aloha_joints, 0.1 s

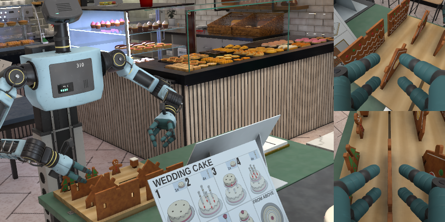R joints 17 43 -21 97 93 -80 18, 449 -163 84, -1 77 -64, 100 0 -1, 24, tips 19 -20 131, 19 20 131, -19 20 131, -19 -20 131. L joints 16 52 -25 112 83 -46 56, 512 141 146, 46 -72 -53, -84 -54 0, 24, tips 19 20 131, 19 -20 131, -19 -20 131, -19 20 131. Torso joints 714. Base. Camera 1824 -823 736, -76 59 -28, 62 78 -5
[0.271, 0.908, -0.444, 1.955, 1.447, -0.810, 0.972, 0.21, 0.019, 0.020, 0.131, 0.019, -0.020, 0.131, -0.019, -0.020, 0.131, -0.019, 0.020, 0.131, 0.293, 0.752, -0.366, 1.685, 1.628, -1.388, 0.317, 0.21, 0.019, -0.020, 0.131, 0.019, 0.020, 0.131, -0.019, 0.020, 0.131, -0.019, -0.020, 0.131, 0.714, 0.000, 0.000, 0.000]

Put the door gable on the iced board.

[0.272, 0.908, -0.444, 1.955, 1.447, -0.810, 0.972, 0.22, 0.019, 0.020, 0.131, 0.019, -0.020, 0.131, -0.019, -0.020, 0.131, -0.019, 0.020, 0.131, 0.286, 0.701, -0.408, 1.631, 1.584, -1.346, 0.274, 0.20, 0.019, -0.020, 0.131, 0.019, 0.019, 0.131, -0.019, 0.019, 0.131, -0.019, -0.019, 0.131, 0.714, 0.000, 0.000, 0.000]
